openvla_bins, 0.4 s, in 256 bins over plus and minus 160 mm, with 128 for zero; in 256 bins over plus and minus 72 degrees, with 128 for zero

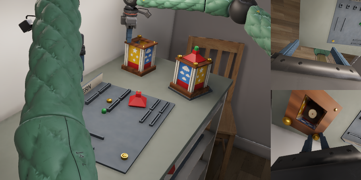R -34 -254 1577, -9 87 49, 15 49 -86, 25. L -175 -11 753, -8 87 48, 52 -38 77, 110. Base. Camera 709, 8 -87 -48

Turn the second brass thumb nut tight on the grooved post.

128 128 129 135 57 88 76 128 128 128 128 128 128 255 128 128 128
